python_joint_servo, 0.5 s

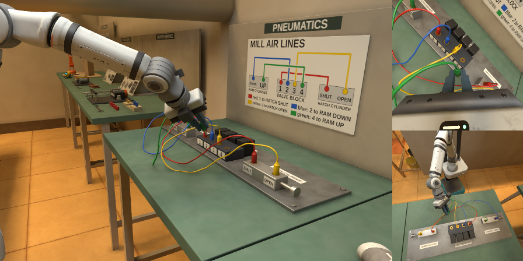R joints 35 26 88 45 38 -106, 680 -308 138, 71 4 -71, 48 -76 43, 14. Torso joints 343. Camera 101 -917 362, 65 71 -27, 74 -67 1
arm.servo_j([0.602, 0.446, 1.531, 0.792, 0.658, -1.842])
arm.gripper.move(0.014)
torso.move(0.343)

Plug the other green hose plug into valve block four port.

arm.servo_j([0.584, 0.651, 1.283, 0.803, 0.757, -1.446])
arm.gripper.move(0.000)
